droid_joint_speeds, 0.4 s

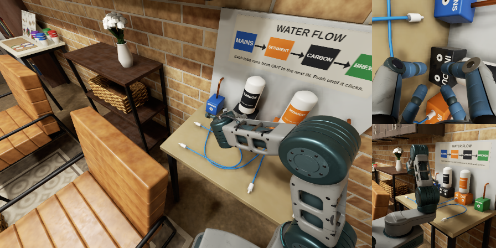R joints 19 -87 22 109 48 18 85, 599 250 106, 76 -1 -65, 46 -71 54, 42, tips 0 -30 158, 30 0 157, 0 30 157, -31 0 158. Torso joints 500. Base. Camera 11 201 654, 62 32 -72, 46 -89 0

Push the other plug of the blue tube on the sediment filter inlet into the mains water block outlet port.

[-0.37, 0.30, 0.36, -0.45, -0.09, 0.12, -0.09, 0.74, 0.000, 0.000, 0.000, 0.000, 0.000, 0.000, 0.000, 0.000, 0.000, 0.000, 0.000, 0.000, 0.000, 0.000, 0.000, 0.000]
